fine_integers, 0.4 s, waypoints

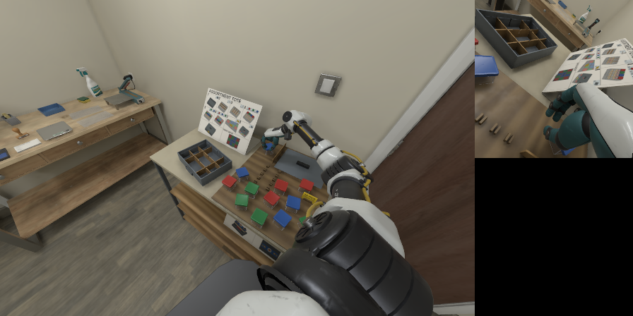R 456 -602 112, 6 3 -100, 94 34 7, 14, tips 15 32 124, 24 61 126, 6 61 125, -10 40 66, -21 39 59. Base. Head -40 43. Camera 63 -60 661, 55 -46 -70, -64 -77 1
45558,-60167,11178,17820,25457,957,1359,1480,3237,12422,2363,6124,12564,628,6068,12486,-974,3966,6636,-2102,3909,5942,0,0,0,-6899,7544

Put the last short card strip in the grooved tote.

45545,-60126,11236,17803,25442,948,1380,1471,3228,12415,2375,6142,12525,627,6111,12506,-977,3971,6652,-2077,3909,5942,2850,-1314,-954,-6895,7544
